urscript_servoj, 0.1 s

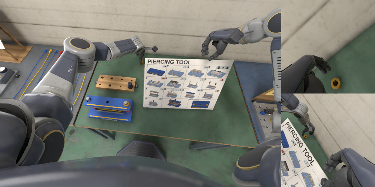R joints 51 66 -52 101 66 -92 3, 513 -221 323, 0 0 -100, 87 50 0, 17, tips 15 31 125, 23 63 125, 6 63 125, -10 40 66, -21 39 60. L joints 5 74 -111 33 69 -36 49, 712 89 59, -1 0 -100, -100 0 1, 56, tips 15 -11 125, 24 -83 126, 6 -83 125, -10 -40 66, -21 -39 60. Torso joints 712. Base. Head 8 62. Camera 99 7 694, 46 7 -88, 14 -99 0
servoj([0.8940, 1.1514, -0.9108, 1.7557, 1.1480, -1.6004, 0.0444]) # right
rq_move(210) # right
set_thumb([0.015, 0.031, 0.125]) # right
set_index([0.023, 0.063, 0.125]) # right
set_middle([0.006, 0.063, 0.125]) # right
set_ring([-0.010, 0.040, 0.066]) # right
set_little([-0.021, 0.039, 0.060]) # right
servoj([0.0862, 1.2937, -1.9373, 0.5745, 1.2077, -0.6278, 0.8475]) # left
rq_move(105) # left
set_thumb([0.015, -0.011, 0.125]) # left
set_index([0.024, -0.083, 0.126]) # left
set_middle([0.006, -0.083, 0.125]) # left
set_ring([-0.010, -0.040, 0.066]) # left
set_little([-0.021, -0.039, 0.060]) # left
set_torso([0.712])
set_base([0.000, 0.000, 0.0000])
set_head([0.1394, 1.0807])

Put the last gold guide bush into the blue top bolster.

rq_move(209) # right
set_index([0.024, 0.062, 0.126]) # right
servoj([0.0650, 1.2656, -1.9303, 0.5282, 1.2026, -0.6005, 0.8384]) # left
set_index([0.024, -0.082, 0.126]) # left
set_middle([0.007, -0.082, 0.126]) # left
set_ring([-0.010, -0.041, 0.066]) # left
